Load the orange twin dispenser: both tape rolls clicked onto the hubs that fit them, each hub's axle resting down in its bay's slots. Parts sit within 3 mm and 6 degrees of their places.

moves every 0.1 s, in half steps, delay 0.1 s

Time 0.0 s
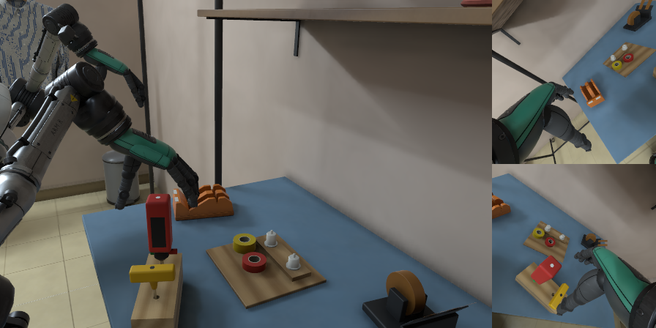C521 R463574397500600499595500530096t515488623i521606624m504606625r487607622l472604602e437557309 L420552488501600500405500470096t515512623i521394624m504394625r487393622l472396602e345558521

hold
Lm500502500
Li498500500m500519499r500511501l500502501
Li496500500m500544485r500542494l502524507
Li495500500m501555462r502563467l506554496
Lm502540457r503550448l507561468
Li498500500m502517469l505538455
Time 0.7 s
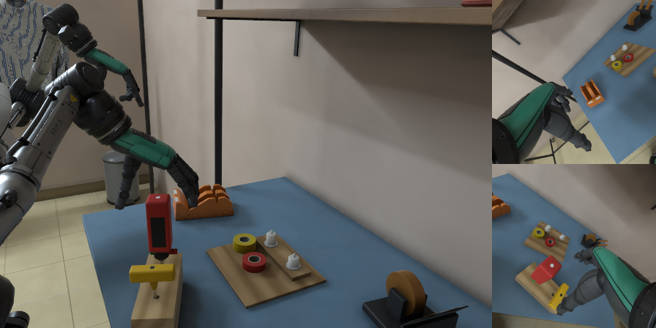C521 R463574397500600499595500530096t515488623i521606624m504606625r487607622l472604602e437557309 L420552488501600500405500470076t515512623i517395624m505448599r488450602l476438605e345558521

Lm501504488l501511465
Lm500501494l500500486
Li500501500m500500496r500500495l500499494
L506502497498498499500t500494501i500506501
L519506491495494497500t500489501i500511501m500500498e515504502
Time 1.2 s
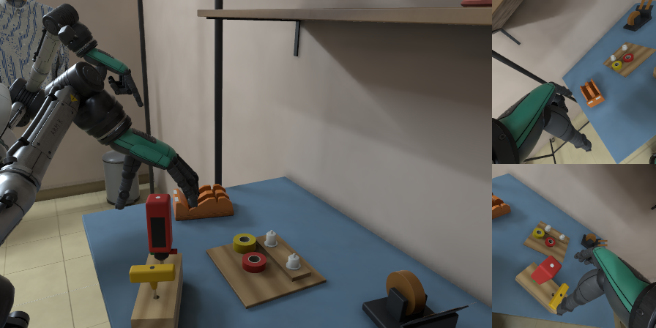C521 R463574397500600499595500530096t515488623i521606624m504606625r487607622l472604602e437557309 L420552488501600500405501470071t515512623i515396624m506456575r490460568l478462561e345558521

L542512483491488492500t500488501
L566520474486482487500t500494500i500507500
L582530467483478485500t500495500i500504500
L590540460480476483500t500489501i500512501m500500499r500499499l500499499
L593550460478474482500t500497500i500502500m501500500r500499500
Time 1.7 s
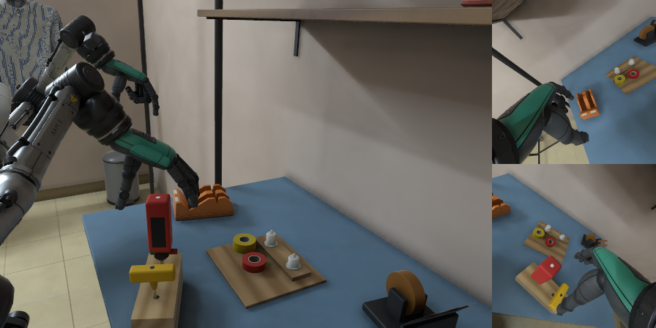C521 R463575397500600499595500530096t515488623i521606624m504606625r487607622l472604602e437556309 L437557481511599489411505455050t515498624i516409625m506456574r490460566l478461560e352558521

L592556461478474482500m500500501
L589562462481474482500m500500501l501500501e542502492
L587568463481476482500e543504490
R498498499 L581572464480476483500e545510491
L580576466481476484500e551512488
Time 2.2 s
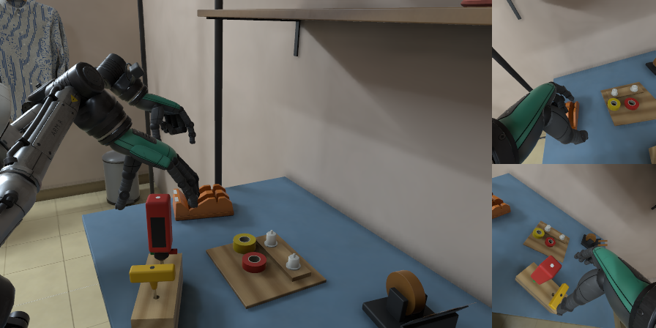C521 R463575397500600499595500530096t515488623i521606624m504606625r487607622l472604602e437557310 L462574471530592475424507435048t515496624i515410625m506456575r490459566l479461560e364558519

L578580467482478483500
L576584466482478483500
L575586467483478485500
L574588469483480485500e563526472
L568584470485480486500
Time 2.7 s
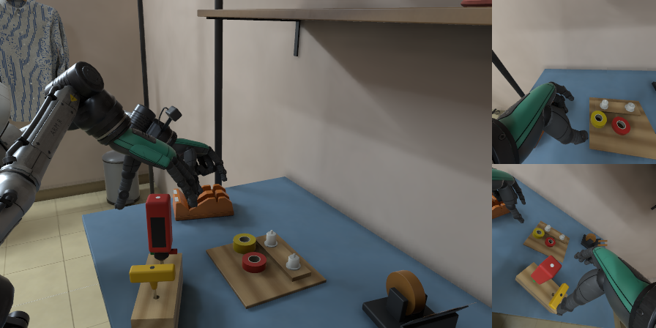C521 R463574397500600499595500530096t515488623i521606624m504606625r487607622l472604602e437556309 L484596461547582468440504420048t515496624i516410625m506456575r490459566l479461560e380564514

L560578473486482487500
L547560479488486488500
L530540488492490493500
L516520496496494495500
L506508497
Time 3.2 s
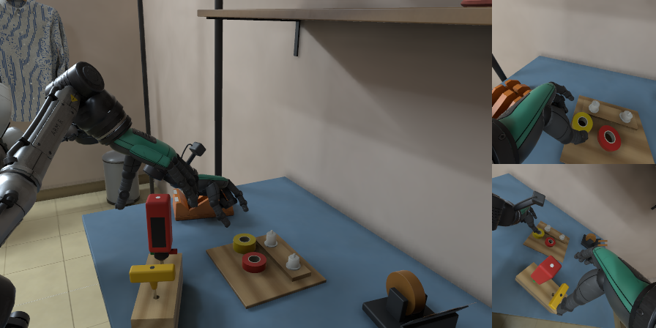C521 R463574397500600499595500530096t515488623i521606624m504606625r487607622l472604602e437557310 L497612456558575467450500413048t515496624i516410625m506456575r490459566l479461560e393571507

hold
hold
Lt500499500i500502500
L500508500
L504518498e505502496
L506534494e510506492
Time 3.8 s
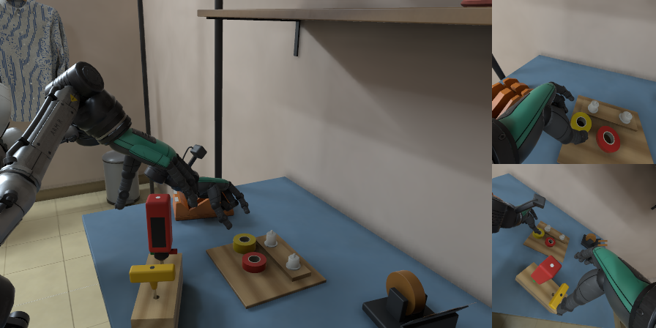C521 R463574397500600499595500530096t515488623i521606624m504606625r487607622l472604602e437557310 L498613456559574467451500413047t515496624i516412625m506456575r490459566l479461560e394573507

L510544492
L510550492
L507544495t500497500i500503500
L502530497t500496500i500506500m500500499l500500499
L500518500t500487500i500514500m500500497r500500498l500500498
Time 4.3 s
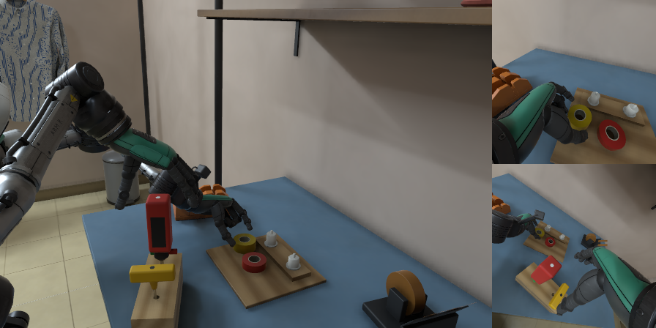C521 R463575397500600499595500530096t515488623i521606624m504606625r487607622l472604602e437556309 L500624454559574467451500413045t515495624i516413625m506456575r490459566l479461560e397577504

L500508500t500499500i500502500m500500499r500501500l500501500
Lt500501500i500496500m500500501l500500501
Lt500505500i500492500r500500501l500500501
Lt500498500i500504500
Lt500491500i500512500
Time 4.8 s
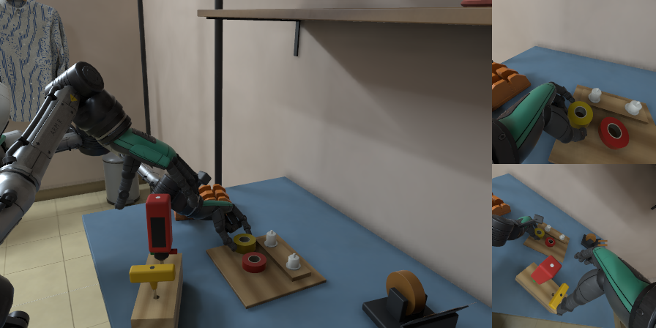C521 R463574397500600499595500530096t515488623i521606624m504606625r487607622l472604602e437556309 L500627454559574467451500413040t515491624i515416625m506456574r490460566l479461560e398578504

Lt500488500i500512500
Lt500489500
Lt501486498i501514498m500500499r500500498l500500499
Lt502471493i503531491m500500497r500500497l500500497
Lt504458486i506543483
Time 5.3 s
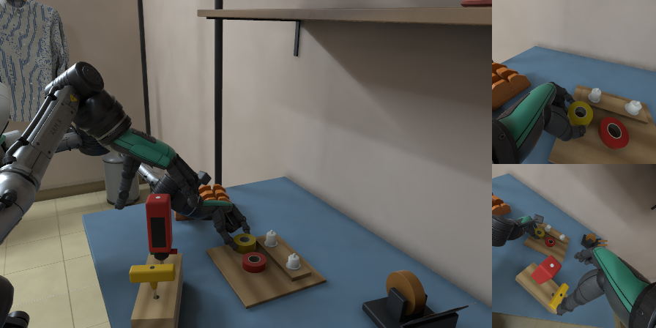C521 R463574397500600499595500530096t515488623i521606624m504606625r487607622l472604602e437556309 L500627454559574467451500413030t515485625i515422626m506456574r490460566l479461560e398578504

Lt504459486m500500497r500500497l501499497
Lt504456484i508544482m500500497r500500497
Lm500500497l501499498
Lm500500497r500500497l500500498
L500498500
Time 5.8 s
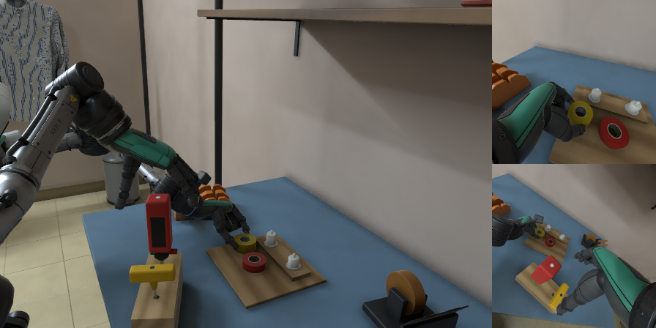C521 R463574397500600499595500530096t515488623i521606624m504606625r487607622l472604602e437556309 L500627454559574467451500413028t515483624i514424625m506456569r491460561l479460555e398578504

L500492500t503458485m500500497r500500497l500500498
L500484500
L502466501500504500500m500500497r499499498l500499498e496480502
L508450502500510500500e493472505
L518442501500516500500
